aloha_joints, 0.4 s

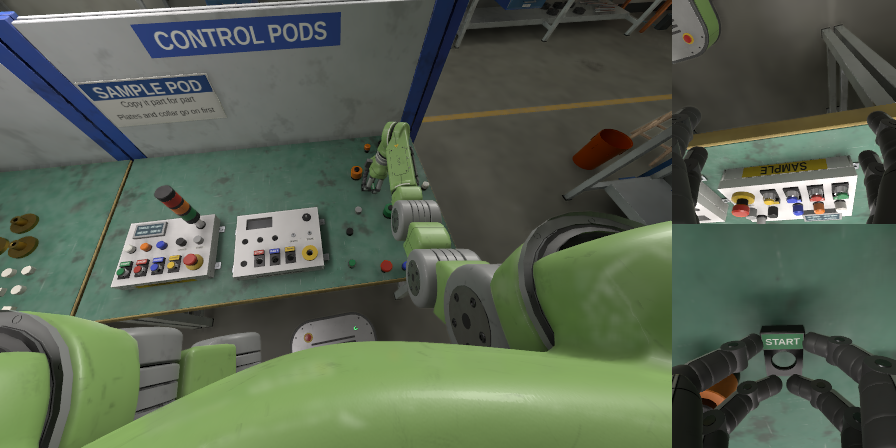R joints 10 29 23 41 155 113 -35, 629 -241 38, 5 20 -98, -98 20 -1, 29, tips 18 -23 146, 18 22 146, -18 9 142, -18 -10 142. L joints 91 -13 59 68 96 -165 -113, 151 575 124, 31 -9 -95, 28 96 0, 126, tips 18 74 147, 18 -74 147, -18 -74 147, -18 74 147. Torso joints 740. Base. Head -10 62. Camera 97 -11 768, 46 -8 -88, -18 -98 0
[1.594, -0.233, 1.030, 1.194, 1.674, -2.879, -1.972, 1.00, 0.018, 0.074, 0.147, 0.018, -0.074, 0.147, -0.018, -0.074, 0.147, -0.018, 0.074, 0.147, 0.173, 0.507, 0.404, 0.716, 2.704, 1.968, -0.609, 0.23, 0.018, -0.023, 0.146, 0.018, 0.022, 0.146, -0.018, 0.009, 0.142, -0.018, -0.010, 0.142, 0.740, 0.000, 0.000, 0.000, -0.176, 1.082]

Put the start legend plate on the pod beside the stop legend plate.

[1.593, -0.233, 1.030, 1.195, 1.673, -2.879, -1.971, 1.00, 0.018, 0.074, 0.147, 0.018, -0.074, 0.147, -0.018, -0.074, 0.147, -0.018, 0.074, 0.147, 0.011, 0.264, 0.662, 0.874, 2.530, 2.258, -0.799, 0.12, 0.018, -0.013, 0.143, 0.018, 0.009, 0.142, -0.018, 0.009, 0.142, -0.018, -0.009, 0.142, 0.740, 0.000, 0.000, 0.000, -0.175, 1.082]
